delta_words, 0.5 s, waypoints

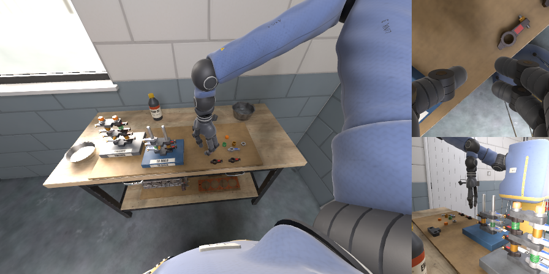R -7 525 441, -1 100 0, 73 0 -68, 29, tips 0 -27 176, 15 25 178, -15 25 178. Base. Head -15 45. Camera 655, 0 72 70, 100 0 0

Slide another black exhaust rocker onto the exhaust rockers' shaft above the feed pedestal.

R right 50 down 65 near 9 cw 36 open 1t500500500i500500500m500500500 B500500500
